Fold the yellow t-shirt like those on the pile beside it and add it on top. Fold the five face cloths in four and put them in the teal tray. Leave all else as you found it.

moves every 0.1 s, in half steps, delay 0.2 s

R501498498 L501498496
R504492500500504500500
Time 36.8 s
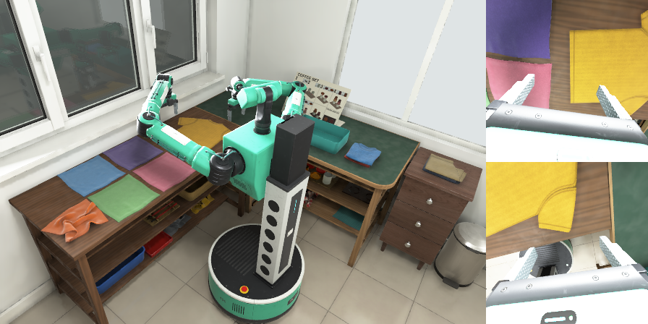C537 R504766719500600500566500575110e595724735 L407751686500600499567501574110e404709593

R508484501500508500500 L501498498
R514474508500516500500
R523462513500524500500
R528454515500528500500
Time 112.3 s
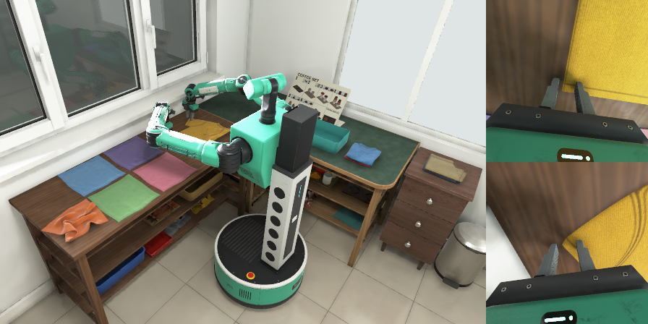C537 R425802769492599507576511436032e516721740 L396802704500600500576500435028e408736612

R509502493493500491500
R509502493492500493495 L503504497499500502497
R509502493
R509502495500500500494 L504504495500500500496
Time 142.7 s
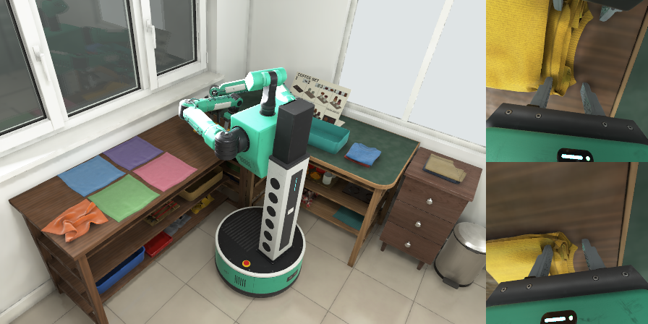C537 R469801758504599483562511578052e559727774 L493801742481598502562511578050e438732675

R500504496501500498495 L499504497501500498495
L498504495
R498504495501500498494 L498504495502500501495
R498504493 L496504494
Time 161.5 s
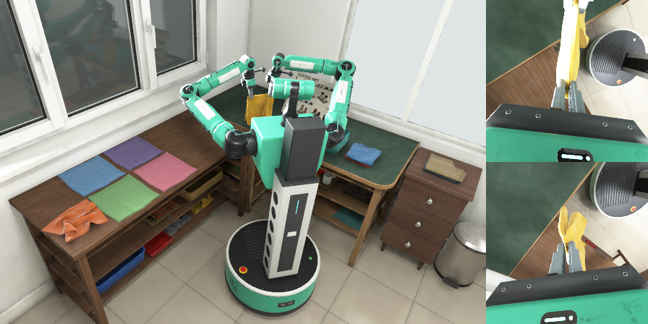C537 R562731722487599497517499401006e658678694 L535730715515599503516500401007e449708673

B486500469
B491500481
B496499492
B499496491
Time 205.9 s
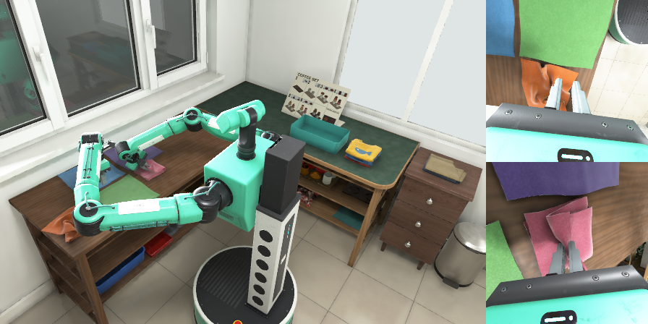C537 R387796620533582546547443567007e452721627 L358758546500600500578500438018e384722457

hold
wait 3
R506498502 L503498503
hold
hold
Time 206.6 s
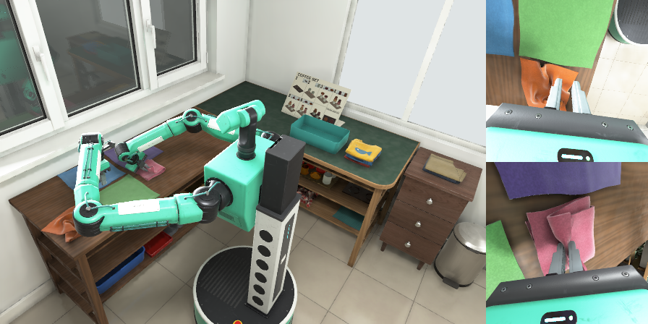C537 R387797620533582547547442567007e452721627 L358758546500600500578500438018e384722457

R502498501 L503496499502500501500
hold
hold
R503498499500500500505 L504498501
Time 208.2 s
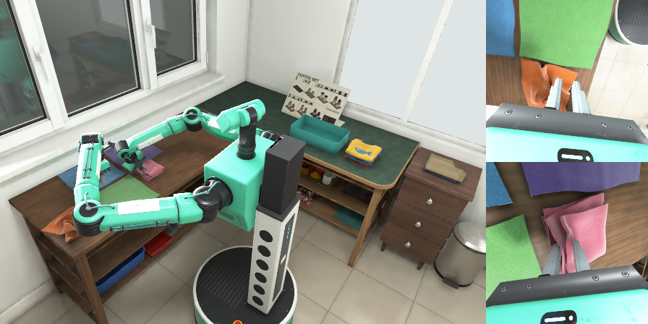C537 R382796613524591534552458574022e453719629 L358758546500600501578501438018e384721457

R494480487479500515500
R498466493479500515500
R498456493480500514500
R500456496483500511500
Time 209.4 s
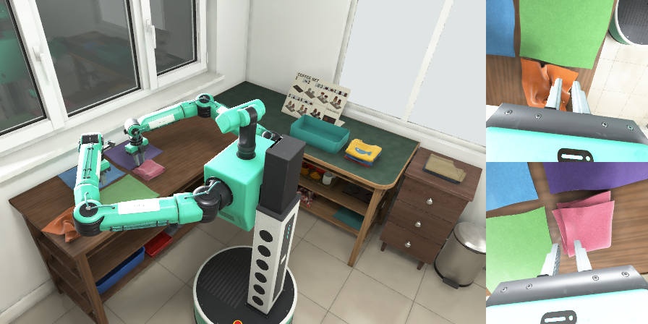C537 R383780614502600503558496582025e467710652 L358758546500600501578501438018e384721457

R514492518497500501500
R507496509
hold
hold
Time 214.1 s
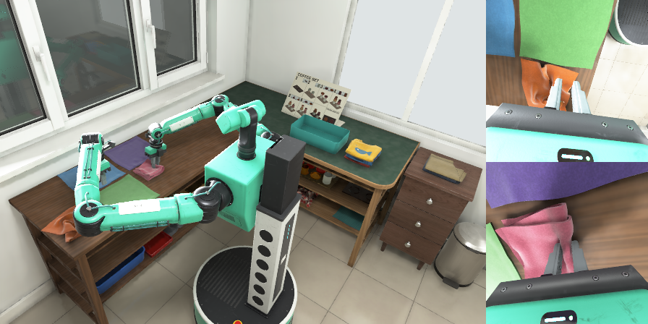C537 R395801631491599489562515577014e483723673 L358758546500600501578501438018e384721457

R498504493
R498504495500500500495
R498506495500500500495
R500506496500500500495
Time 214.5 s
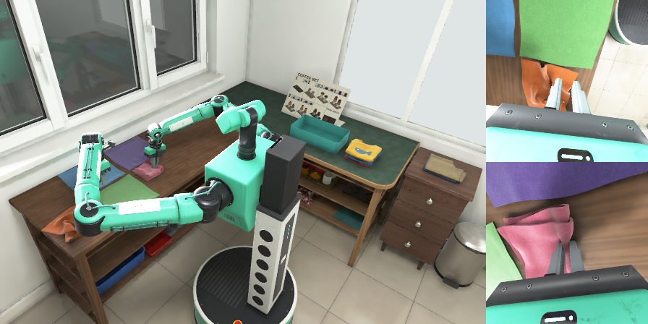C537 R394800630491599489561515578009e483723672 L358758546500600501578501438018e384721457

R501504498500500500495
hold
hold
hold
hold
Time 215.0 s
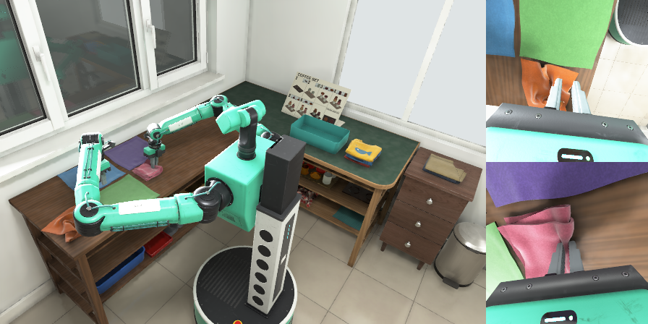C537 R394800629491599489561514578009e482723672 L358758546500600501578501438018e384721457

R495492490501500498500
R488476482
R482454474503498497500
R483432472505498498500
R494414483506500496500
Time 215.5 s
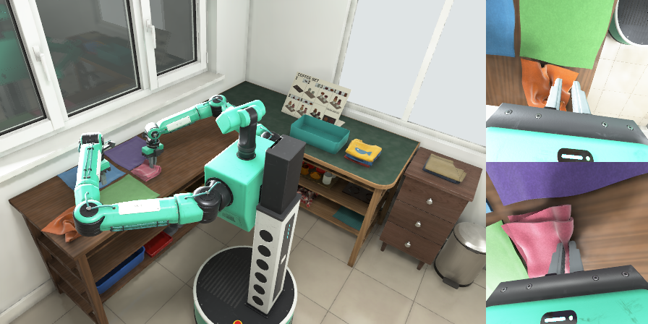C537 R391796626493599490561513578009e479720669 L358758546500600501578501438018e384722457

R506408496507502492500
R513404505510504491500
R518408509509504493500e502444484
R524428516507506494500
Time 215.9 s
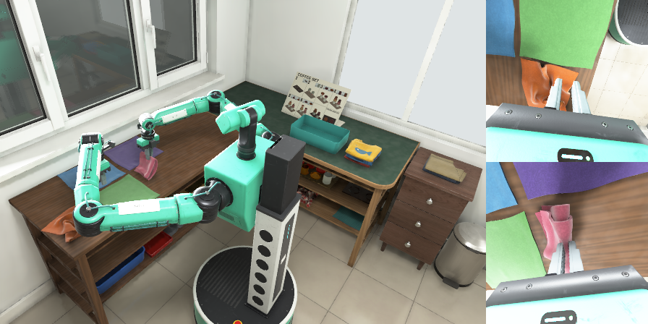C537 R391777624497600496563505578009e478710665 L358758546500600501578501438018e384721457

R528450522504508495500
R535462531503510497500
R542466540501512498500
R552468553500512500500
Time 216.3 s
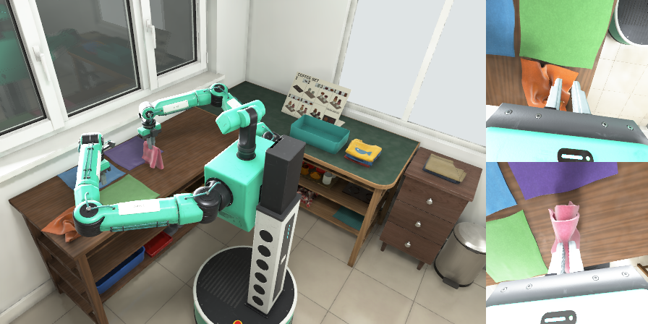C537 R397763630500600500568500573008e483702666 L358758546500600501578501438018e384721457

R560470560500512500500
R566472567500512500500e567488542
R570476573500512500500e572490541
R573480576500512500500e576496541
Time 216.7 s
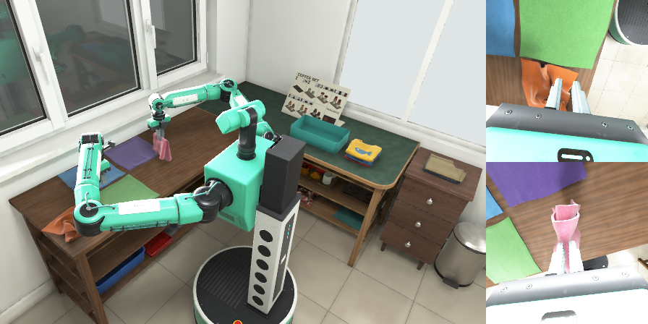C537 R408758641500600500573500568008e496699675 L358758546500600501578501438018e384721457

R574482579500512500500e580500538
R576484579501512498500
R577488577499512497500
R575492572498512499500
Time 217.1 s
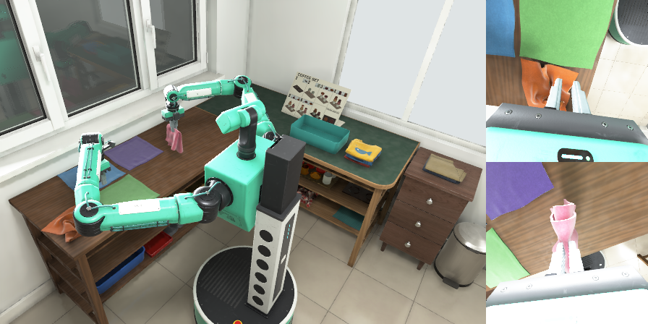C537 R424754658500600500579500561008e515698684 L358758546500600501578501438018e384722457

R570494568500512500500e573512522
R567496565503514499500e567508516
R567496560501516498500e563514514
R567498559500518500500e566518513
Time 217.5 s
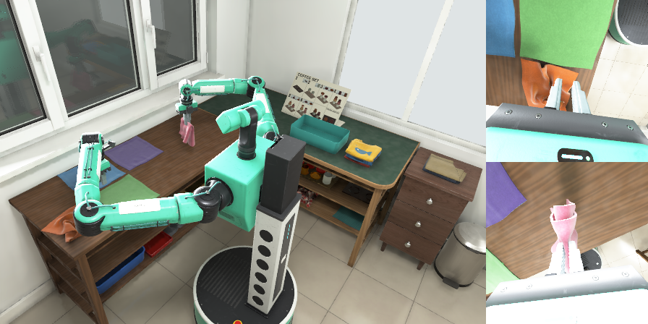C537 R439753674500600500584500554008e532701689 L359758546500600501578501438018e384721457

R570498557500518500500e567516509
R573500554500518500500e566518507
R574498553500518500500e567522505
R576498551501516498500e566522502
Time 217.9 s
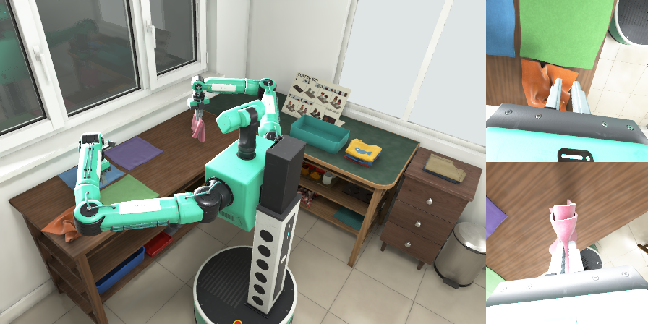C537 R456753688499600500591501541008e548705691 L359758546500600501578501438018e384721457

R579498550501516498500e565524500
R580498549500518500500e566524496
R580500549500518500500
R581498547501518498500
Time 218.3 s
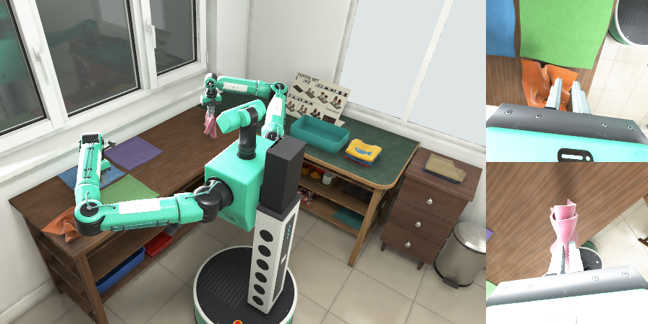C537 R471753698500600500595500531008e564710691 L359758546500600501578501438018e384721457

R581498545501518498500
R583498541500516500500
R583498539500516500500
R582498538500518500500
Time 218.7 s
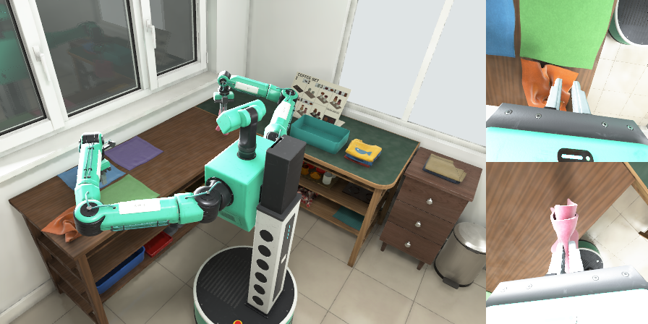C537 R489753708500600500598500519008e579718688 L359758546500600501578501438018e384721457

R580498538501518498500
R579500533501518498500
R579498533500518500500
R580498531500518500500
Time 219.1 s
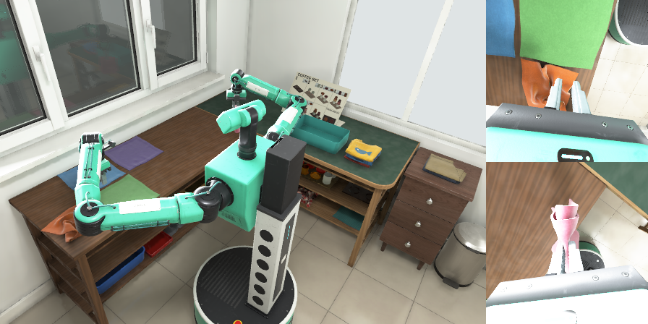C537 R506753716500600500600500506008e590726684 L359758546500600501578501438018e384721457

R579498529501516498500
R578498526501516498500
R577498524500516500500
R574498520500516500500
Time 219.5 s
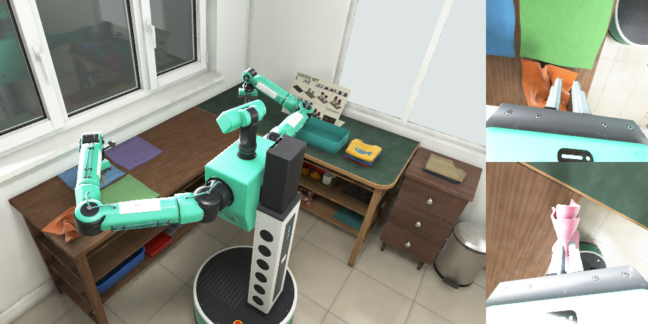C537 R524753723500600499600500494008e599733680 L359757546500600501578501438018e384721457

R571498517501516498500
R574496514501514498500e532508478
R581496512501514498500e541496471
R587498513500516500500e543492467
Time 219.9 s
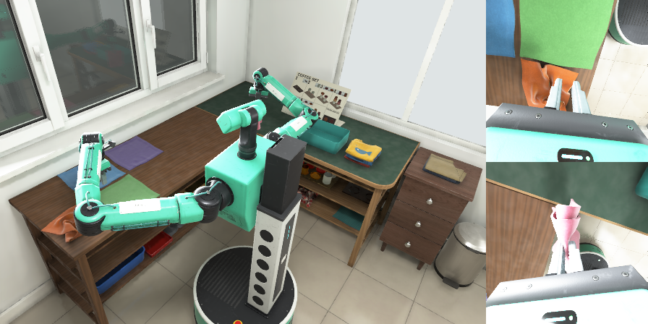C537 R540753728500600499599500483008e606738675 L359758546500600501578501438018e384721457

R588496511500518500500e542498465
R588496506502518501500e540498464
R590498505501516498500e537496465
R591498503501516498500e539488461
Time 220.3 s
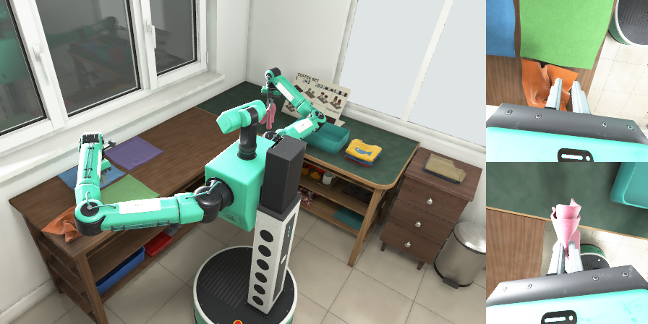C537 R559753730499600500596501472008e615737667 L359757546500600501578501438018e384721457

R592496502500516500500e543472457
R593496498500516500500e543458450 Le499500502
R594496496501518498500e540450447
R595496494503518499500e536440447
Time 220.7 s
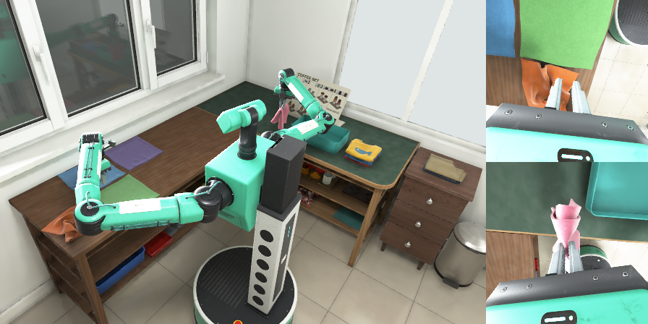C537 R579753731500600499592500461008e624732657 L359757546500600501578501438018e384721457

R594496492502516501500e533438442
R594496490500516500500e526434446
R596496490500516500500e517432451
R592496489502516501500e514456458
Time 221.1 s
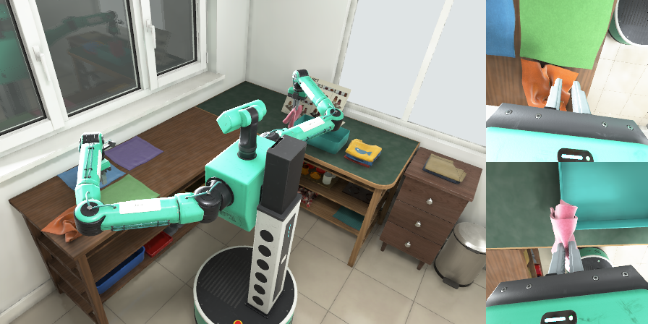C537 R599753730500600499587500450008e631718645 L359757546500600501578501438018e384721457

R585496486502516501500
R570498487501512498500
R551498490501508498500
R528498494500506500500
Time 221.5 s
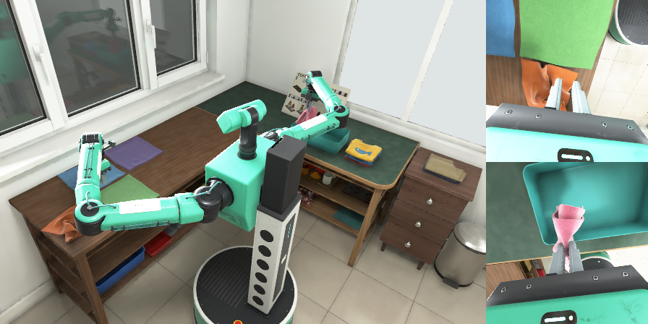C537 R617753728500600500581500442008e634712637 L359757546500600501578501438018e384721457

R510496495500504500500
hold
hold
R501498496
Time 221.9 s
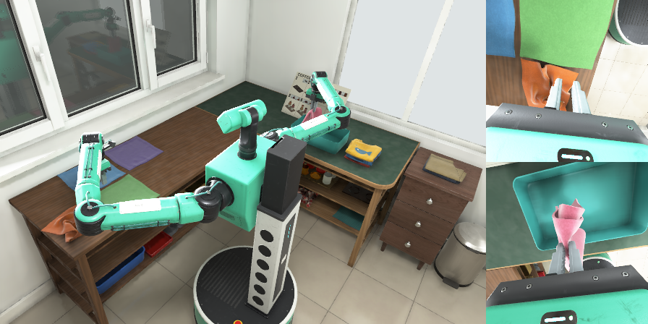C537 R621753728500600500580500440008e635712636 L359758546500600500578501438018e384721457

hold
hold
R498498495
hold
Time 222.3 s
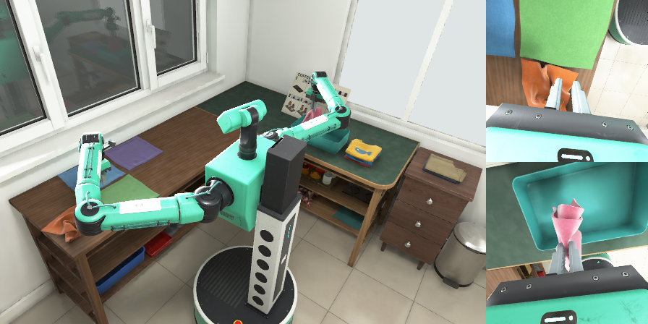C537 R621753727500600500580500440008e635712636 L359757546500600501578501438018e384721457

hold
hold
hold
hold
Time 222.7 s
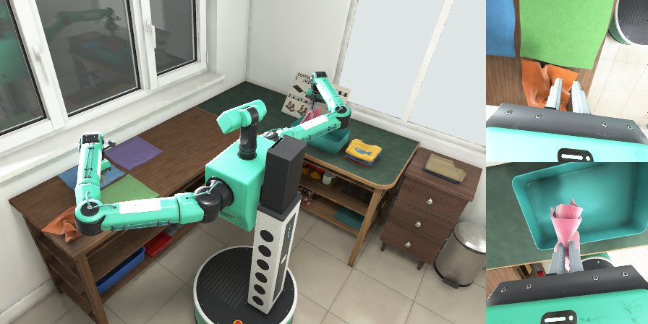C537 R621753727500600500580500440008e635712635 L359757546500600501578501438018e384721457

hold
hold
hold
hold
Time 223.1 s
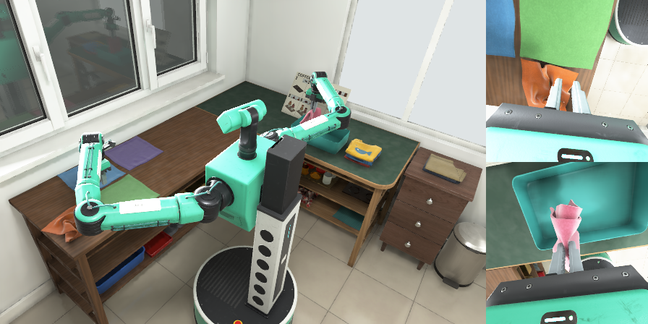C537 R621753727500600500580500440008e635712635 L359757546500600501578501438018e384721457

hold
hold
hold
hold
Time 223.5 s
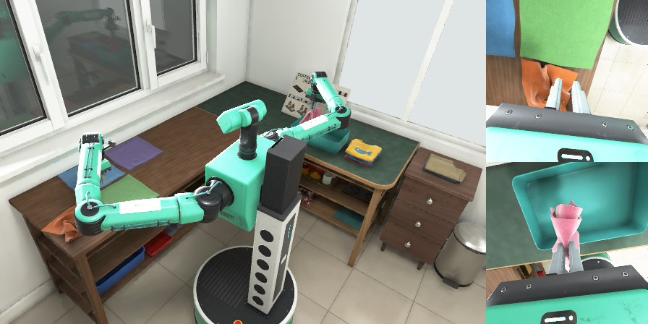C537 R621753727500600500580500440008e635712635 L359757546500600501578501438018e384721457

hold
hold
hold
hold
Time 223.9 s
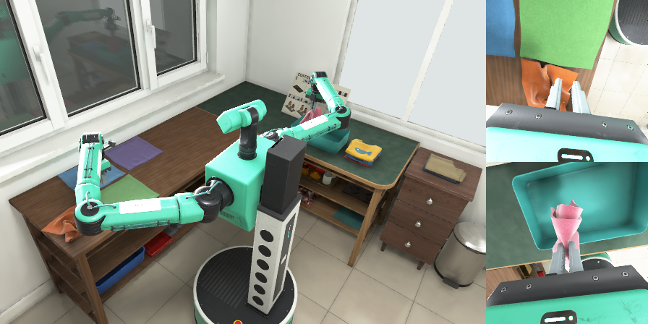C537 R621753727500600500580500440008e635712635 L359757546500600501578501438018e384721457

hold
hold
hold
hold
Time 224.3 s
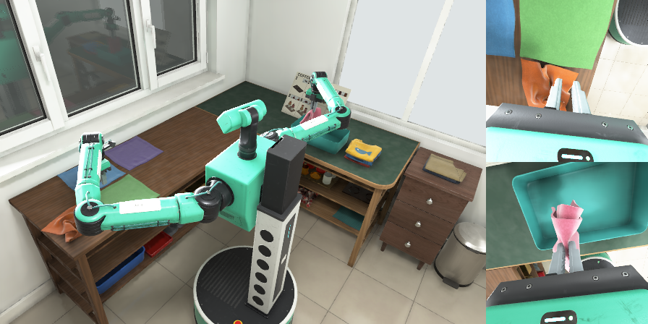C537 R621753727500600500580500440008e635712635 L359757546500600501578501438018e384721457

hold
hold
hold
hold
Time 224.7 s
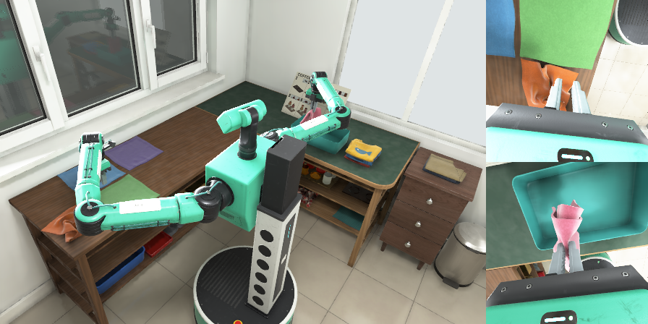C537 R621753727500600500580500440008e635712635 L359757546500600501578501438018e384721457

hold
hold
hold
hold
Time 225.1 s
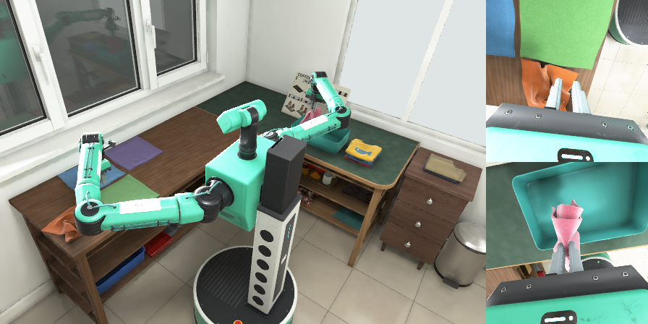C537 R621753727500600500580500440008e635712635 L359757546500600501578501438018e384721457

R503500508503502503500
R505504519505502509500
R507512531509500514500
R509518538514500518500
R504522538516500519500
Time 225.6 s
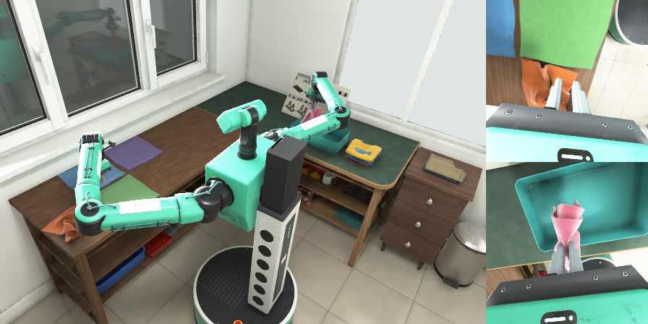C537 R621754730496600502580505440008e635714637 L359758546500600501578501438018e384721457

R499526534518500520500
R492530525517500522500
R485534516517500522500
R483540511515500521500e511550489
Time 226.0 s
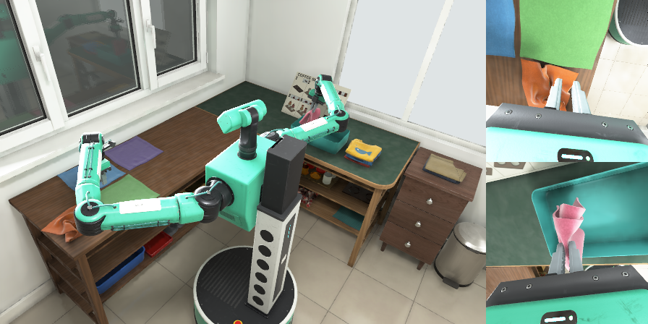C537 R621761739479597515578525442008e635721638 L359757546500600501578501438018e384721457

R484544509515502521500
R486544508514502518500
R492542503513500516500
R502542494511500515500
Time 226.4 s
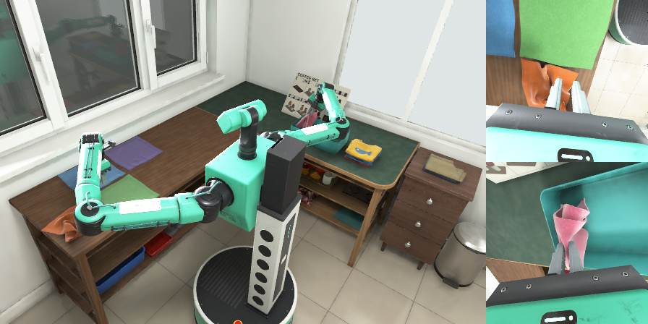C537 R618771742466591525572542445008e638731635 L359757546500600501578501438018e384722457

R513542488508500512500
R518538486507500509500
R522536483506500507500
R523534479504500506500
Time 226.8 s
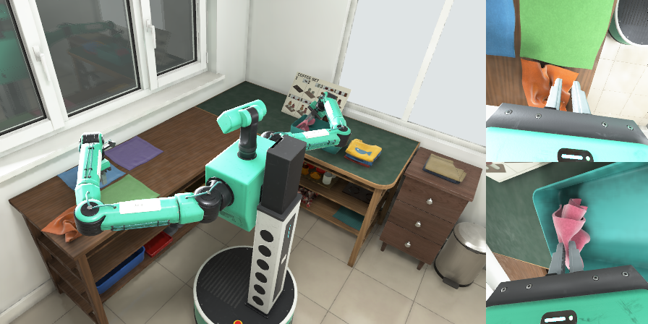C537 R619779741459586530569551448008e639739630 L359757546500600501578501438018e384722457

R526532478
R528532479503498503500
R526534478505498504500
R523532481e502530484
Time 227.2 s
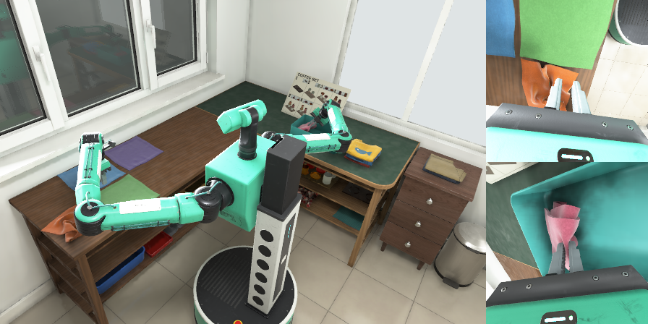C537 R625788736456584532567555450008e640743625 L359757546500600501578501438018e384722457

R519530484503500503500
R516522487
R510514491501500503500
R504506495
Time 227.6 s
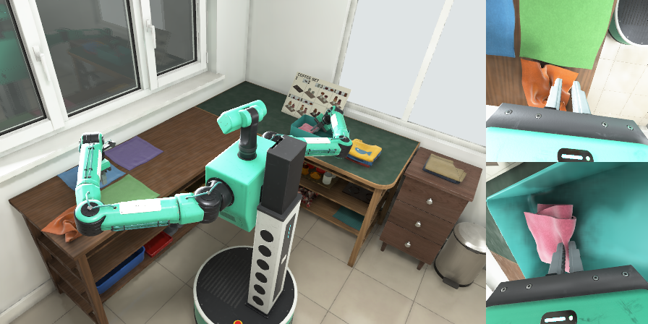C537 R630795733454582534566557451008e641749622 L359757546500600500578501438018e384722457

hold
hold
hold
hold
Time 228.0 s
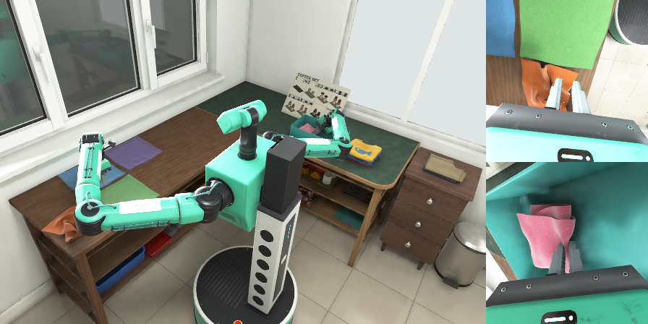C537 R630796733454582534566557451008e641749622 L359757546500600501578501438018e384722457

hold
R498496499
hold
R500496500
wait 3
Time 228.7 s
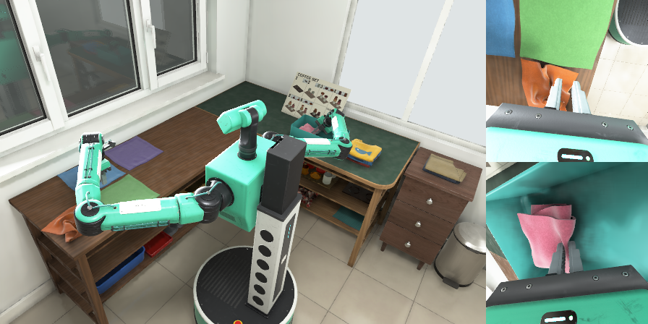C537 R630796733454582534566557451008e641749622 L359757546500600501578501438018e384722457

R501496496500500500510
R502498494500500500507
R502498494502500501504
hold
R507496494500500500500
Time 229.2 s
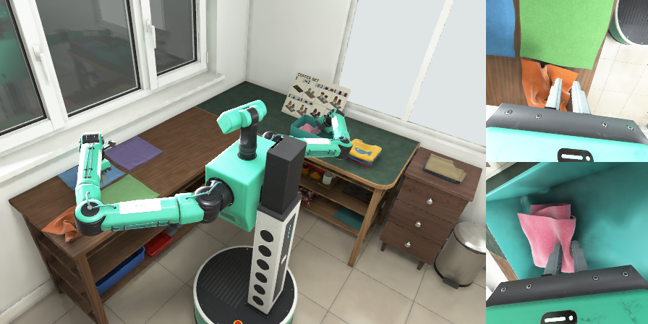C537 R630796733454582534566557451017e641749622 L359758546500600501578501438018e384722457

R524488482495500491500
R540476470488502482500
R531466471485500479500
R515460482485500479503
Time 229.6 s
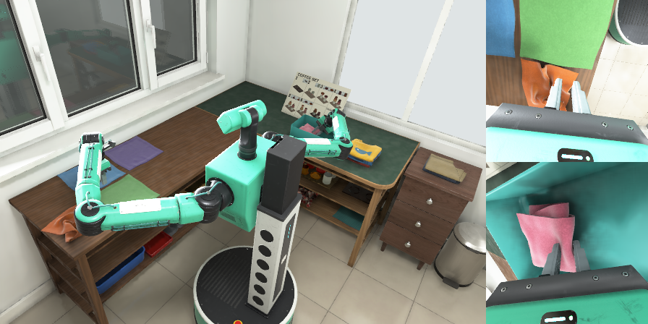C537 R634795730457585532568553450022e642744620 L359757546500600500578501438018e384722457

R506456490483500478500
R504452491483500478500
R503448488485500479500e495452513
R501448487488500482500e495458513
